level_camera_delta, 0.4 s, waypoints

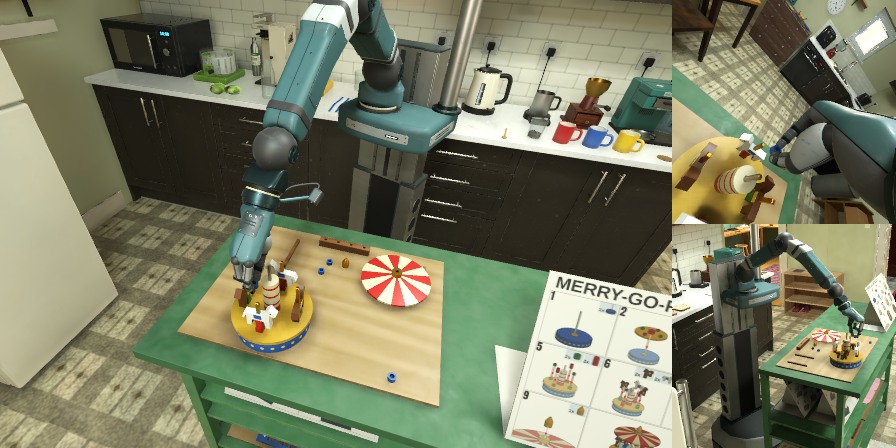R -127 469 442, -8 100 3, -31 0 -95, 2, tips 15 35 124, 16 59 126, 7 45 63. Base. Camera 1543, 3 60 80, 100 -5 0

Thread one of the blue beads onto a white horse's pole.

R503503499500500500498t501511496i502488496m500500500
